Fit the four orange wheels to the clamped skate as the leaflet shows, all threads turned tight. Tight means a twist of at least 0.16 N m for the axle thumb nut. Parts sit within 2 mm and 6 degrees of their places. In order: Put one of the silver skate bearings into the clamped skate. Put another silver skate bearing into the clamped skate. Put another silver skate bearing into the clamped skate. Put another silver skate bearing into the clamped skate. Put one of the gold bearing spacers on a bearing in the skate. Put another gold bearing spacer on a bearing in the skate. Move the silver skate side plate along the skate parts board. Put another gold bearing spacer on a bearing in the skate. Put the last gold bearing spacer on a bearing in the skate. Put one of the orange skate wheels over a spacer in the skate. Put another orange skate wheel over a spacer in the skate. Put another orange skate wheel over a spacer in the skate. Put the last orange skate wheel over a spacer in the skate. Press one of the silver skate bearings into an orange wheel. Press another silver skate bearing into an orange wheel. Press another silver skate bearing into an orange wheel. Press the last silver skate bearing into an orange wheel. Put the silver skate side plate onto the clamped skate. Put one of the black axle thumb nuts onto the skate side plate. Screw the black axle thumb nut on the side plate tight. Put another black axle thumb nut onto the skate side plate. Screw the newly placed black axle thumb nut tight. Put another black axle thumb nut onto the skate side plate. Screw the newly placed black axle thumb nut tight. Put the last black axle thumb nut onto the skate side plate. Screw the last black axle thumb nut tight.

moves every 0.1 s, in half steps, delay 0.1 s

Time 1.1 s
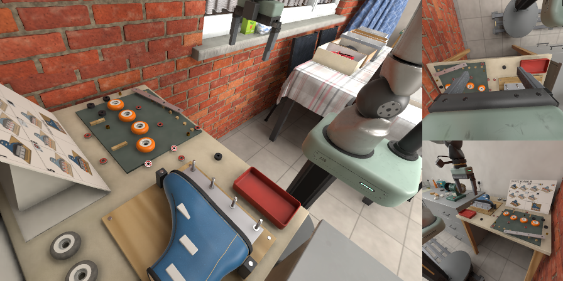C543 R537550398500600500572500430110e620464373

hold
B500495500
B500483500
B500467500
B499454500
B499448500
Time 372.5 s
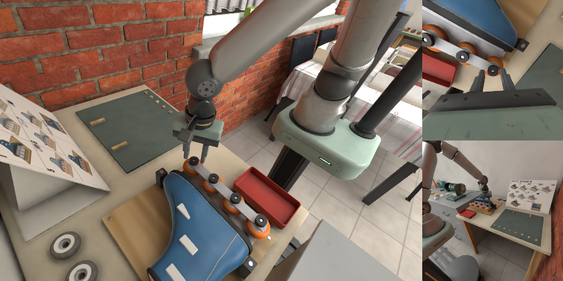C543 R506602339500600500402500522036e572482351

R518414518
R525418525500500500525
R533428532
R534444537
R531460534
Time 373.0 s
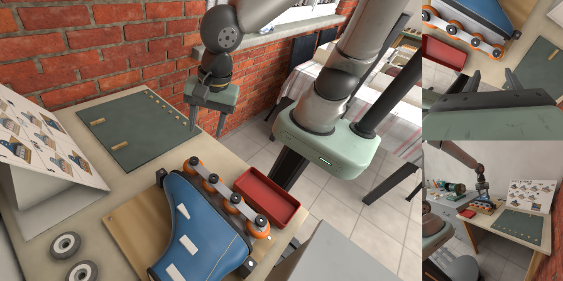C543 R511580344500600500402500521061e585472363

R525478525
R520490520
R511498511
hold
hold
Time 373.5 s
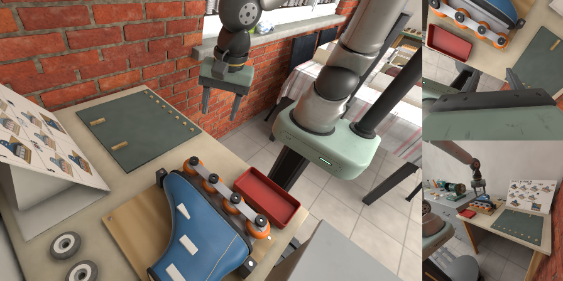C543 R518574351500600500402500522061e591468373

R500500500
hold
hold
hold
hold
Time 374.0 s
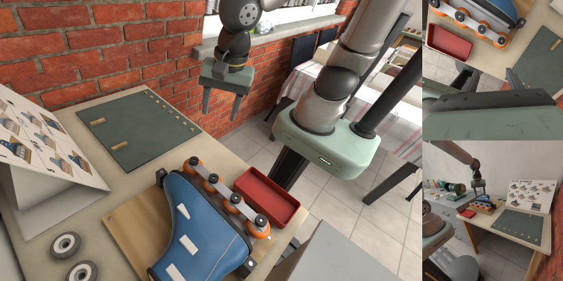C543 R518574351500600500402500521061e591468373

hold
hold
hold
hold
hold
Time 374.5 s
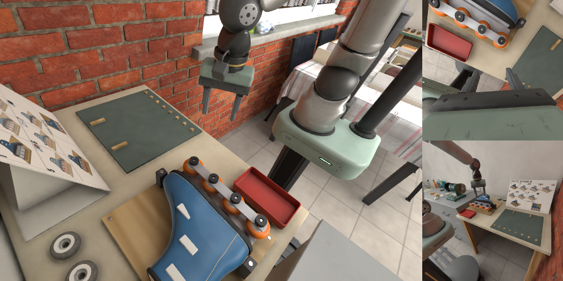C543 R518574351500600500402500521061e591468373

done
